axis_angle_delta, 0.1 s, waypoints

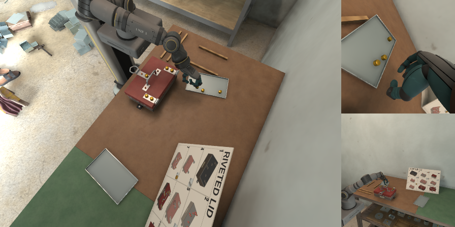R 554 -166 57, 4 -22 -97, 100 7 2, 12, tips 15 22 90, 14 57 91, 5 36 62. Base. Camera 677 -536 702, -19 29 -94, 86 52 -1

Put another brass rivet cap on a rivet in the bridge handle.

position: 2.6 3.0 -3.4; rotation: -0.12 0.00 0.99 19.5; gripper: 1.2; thumb: 0.0 0.0 0.0; index: 0.0 -0.1 0.0; middle: 0.0 0.0 -0.2
